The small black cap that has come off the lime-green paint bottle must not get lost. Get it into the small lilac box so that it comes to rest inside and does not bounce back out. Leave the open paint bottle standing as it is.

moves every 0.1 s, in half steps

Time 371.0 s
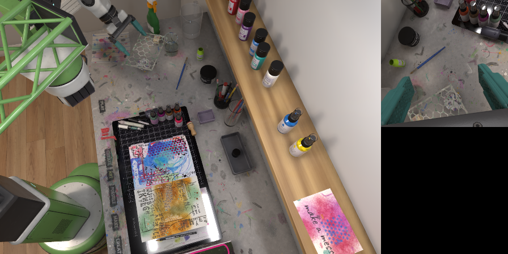C567 R451698425553583484440524424094e353697430

hold
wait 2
Re500500496
hold
Re498498492
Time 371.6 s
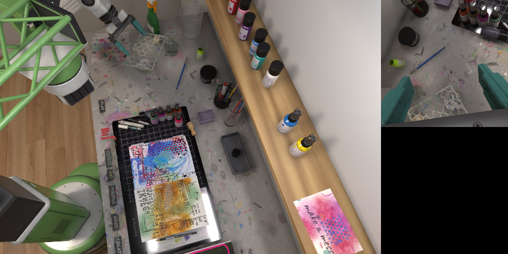C567 R451698425553583484440524424094e353697430

R500502500e498498492
Re497496490
Re498496488
Re497494486
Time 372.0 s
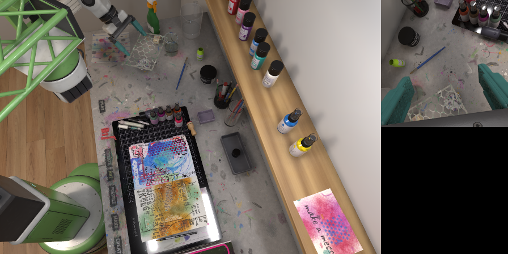C567 R451698425553583484440524424094e352696428

Re499494485
Re498494483
Re497492481
Re498492479
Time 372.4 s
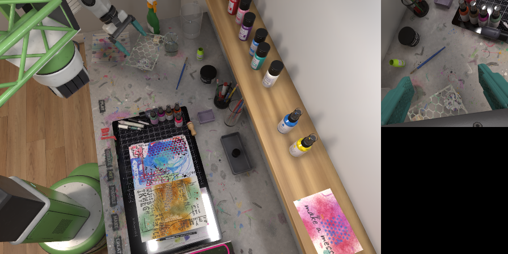C567 R451698425553583484440524424094e352695424

Re498492476
Re497490474
Re497488474
Re497488474
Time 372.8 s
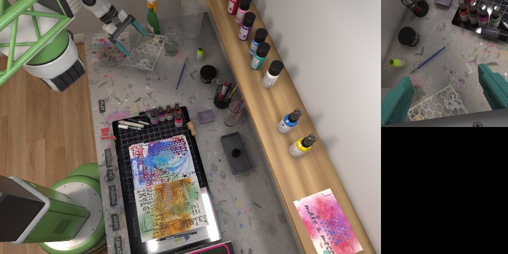C567 R451698425553583484440524424094e351693419

Re499488473
Re499486473
Re499484473
Re499484473
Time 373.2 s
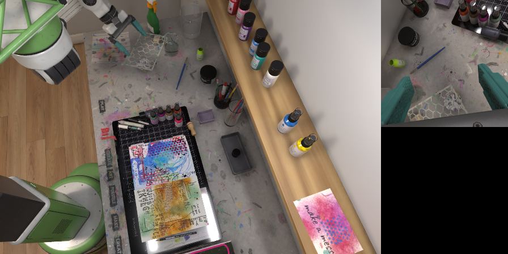C567 R451698425553583484440524424094e351690413

Re499484473
Re499482473
Re499480473
Re501480472
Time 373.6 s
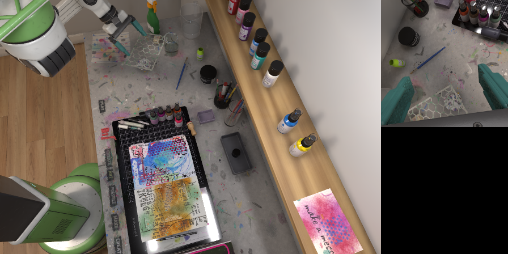C567 R451698425553583484440524424094e351686408

Re501478472
Re500476475
R500498500e499478478
Re501482481
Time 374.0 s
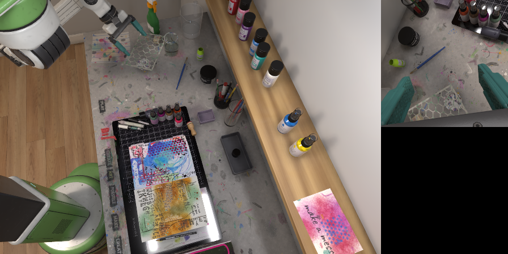C567 R451698425553583484440524424094e351682402

Re500484484
Re501484488
Re499486489
R500498500
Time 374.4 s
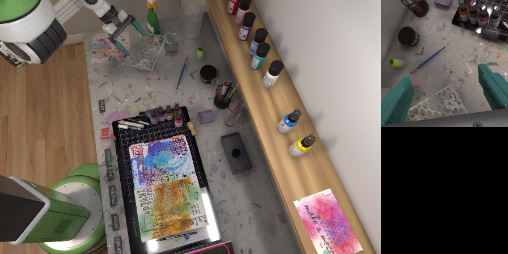C567 R451698425553583484440524424094e351679399

Re500492496
hold
hold
hold
hold
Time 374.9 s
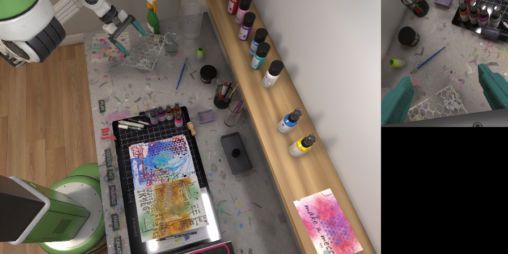C567 R451698425553583484440523424094e351678399

R517496484500498500500
R535494468499496498494
R557498449497494499500
R570500437496492500489
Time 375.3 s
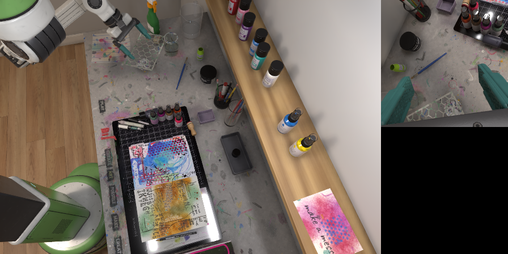C567 R458698419554583485442523422093e355681400

R581506427495490498500
R584510425495488498495
R584514425495486498500
R584518425494486497496
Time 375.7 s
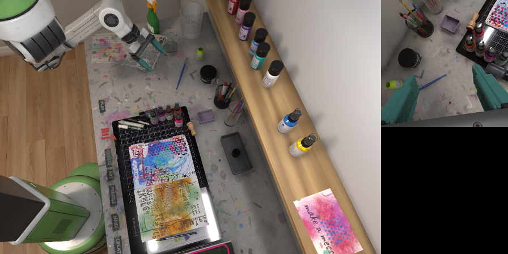C567 R475700404556582486449520416079e369689401

R582520424494486497500
R580524425492484498496
R581526427492484498500
R581528427492484498495
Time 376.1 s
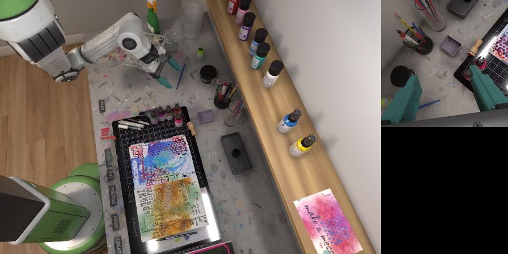C567 R492705388559580488459516410071e386699395

R581532427494482497500
R579534428494482497496
R579534428492482498500
R578538430492482498495
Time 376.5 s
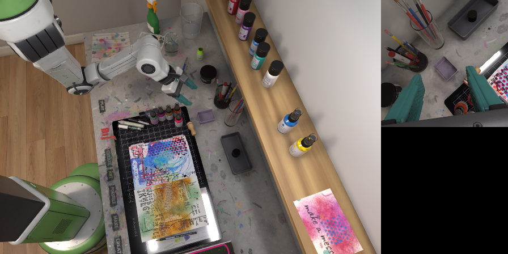C567 R507711375561579491470513406062e400705385

R578540430492482498500
R578542430492484498500
R577544431494484497500
R576546434494484497500
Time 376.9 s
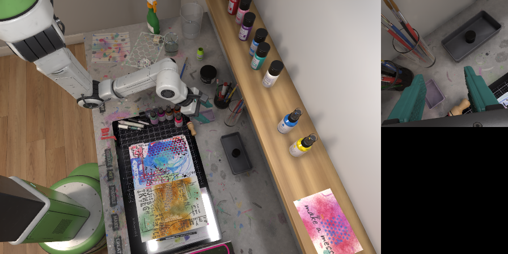C567 R526721358563577495484507402057e412708372

R576550434495486498500
R577554436495486498500
R576556439495488498500
R573558442495488498500
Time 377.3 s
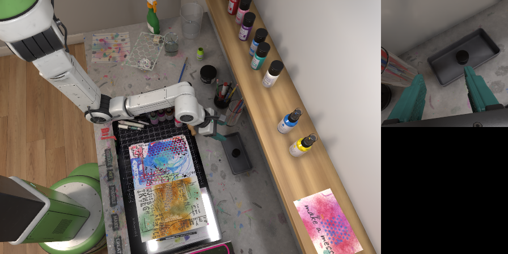C567 R540731346564576498493503400057e423708355

R568562450496490497500e545478414
R561564458496492497500e540472410
R543558470e531476427
R527544487e522484452
